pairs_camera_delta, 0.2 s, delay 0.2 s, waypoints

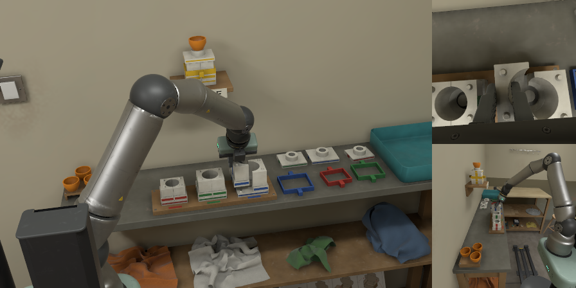R 59 56 1589, -2 54 84, 99 -12 11, 19. Base. Camera 936, -6 -87 -49

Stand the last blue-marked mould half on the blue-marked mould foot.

position x=+3 y=+5 z=-8 rotation rx=-0.2 ry=+0.0 rz=+0.2 grip=-9 | base forward=+0 left=+1 turn_left=+0.0
